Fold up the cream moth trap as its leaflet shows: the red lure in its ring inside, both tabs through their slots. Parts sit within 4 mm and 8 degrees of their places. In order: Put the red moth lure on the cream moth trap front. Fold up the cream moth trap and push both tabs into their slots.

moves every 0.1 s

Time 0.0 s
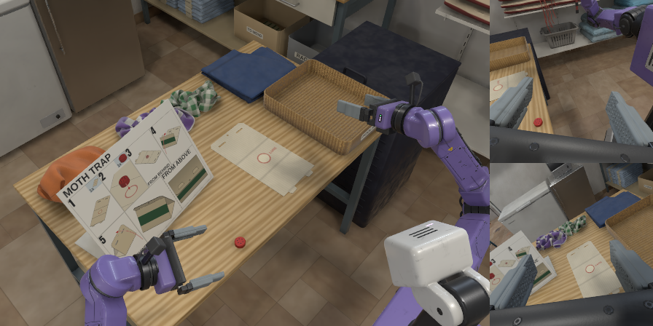C549 R566683459439532572579528555094e652731412 L483706366584530545538527412094e450719264

hold
R501499500
R502497501
R506493503500501501500
R511488505501502501500
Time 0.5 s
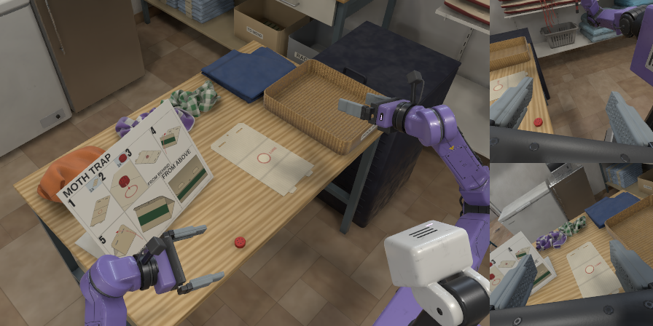C549 R567682460439532572579528554094e652730412 L483706366584530545538527412094e450719264

R516483507501503502500
R522478509501504502500e497496503
R527474510500505504500e496496504
R532470510500506506500e496497504
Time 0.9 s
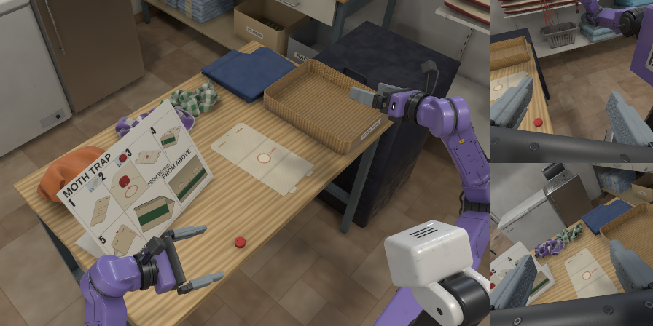C549 R573676462441530575580530552094e651729413 L483706366584530545538527412094e450719264

R536468509498506509500e496496504
R539468506496506513500e495497504
R541469503492505519500e495500504
R540472499489505525500e493505505
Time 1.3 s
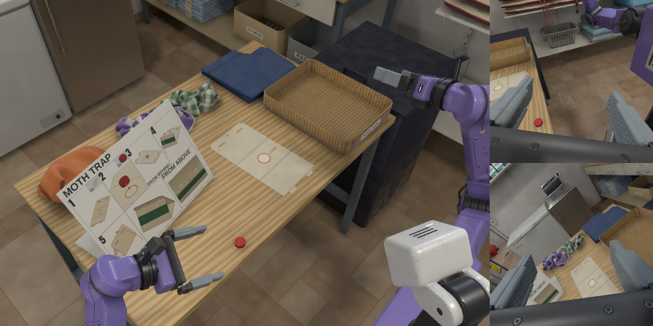C549 R587664465442524577577546544094e650728414 L483706366584530545538527412094e450719264

R537475495485503532500e489508507
R532477491480501539500e487511508
R526479486476498545500e481513511
R521480483472495550500e478513512
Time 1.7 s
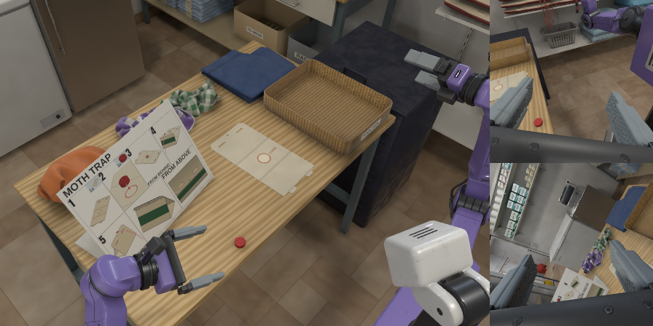C549 R598657461433514573548583528094e646732417 L483706366584530545538527412094e450719264

R517479480470491552500e471513515
R517477482469488552500e467511516
R522474491472486551500e461506518
R533472509477488549500e455502519
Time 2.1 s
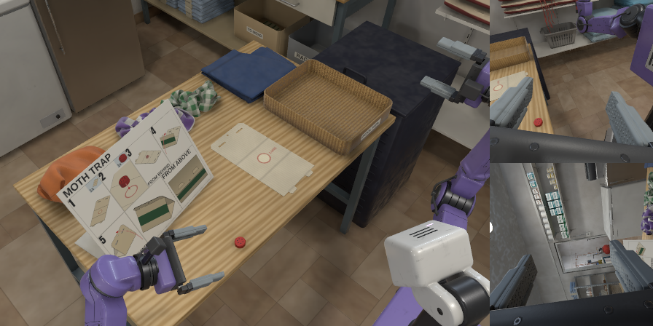C549 R603650457423497564496600501094e636735422 L483706366584530545538527412094e450719264

R551473536485494548500e446497520
R573480567492506546500e440490519
R593496593494520542500e438482516
R604519605491531537500e441474512
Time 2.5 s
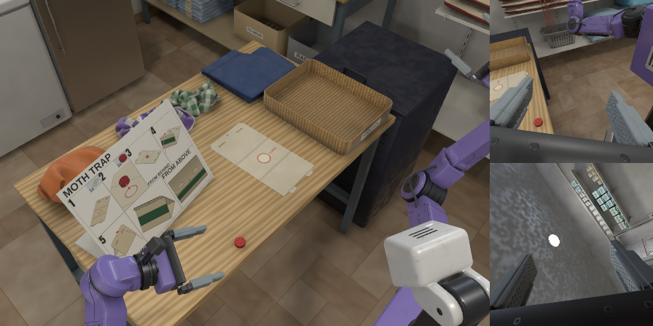C549 R629643478438463569441580490094e618733428 L483706366584530545538527412094e450719264

R604543603484536531500e448465508
R593562592478536527500e453461504 Le500500501
R574576579473532522500e459456500 Le500501500
R551583568470526518500e464452496
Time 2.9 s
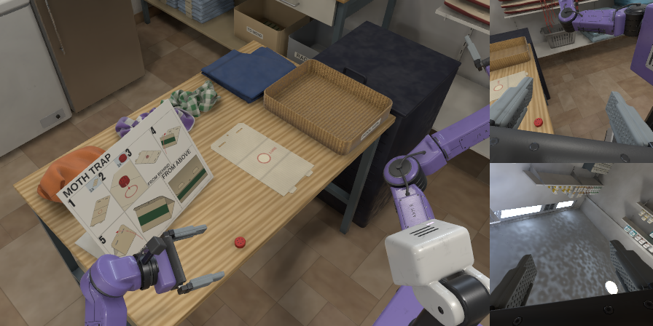C549 R656658505475466591419559500094e602720430 L483706366584530545538528412094e450719264

R525583559468519512500e469450492
R499576551468513507500e473449489
R477564544469507501500e476449485
R461549536472502495500e480450482
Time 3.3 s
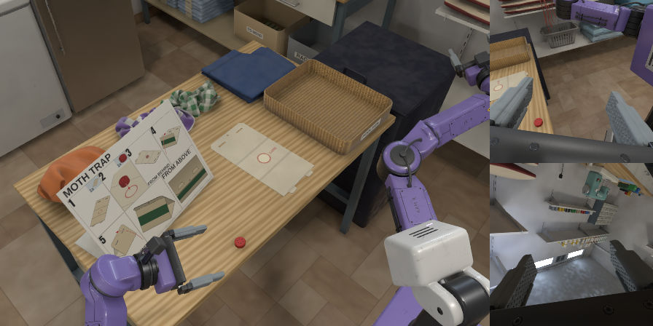C549 R658686526494500600413548494094e593704427 L483706366584530545538527412094e450719264

R451533528476498490500e485451480
R446516521480495487500e488453478
R445501515484493484500e491455476
R446487510489492483500e494458475
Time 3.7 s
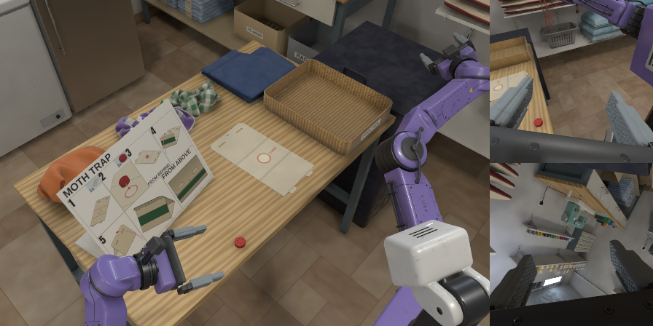C549 R640691533490523597421558478094e588688420 L483706366584530545538527412094e450719264

R450477505493492481500e497462475
R455470501496493481500e498466475
R462465498498493482500e500471477
R468464496500494484500e501474479
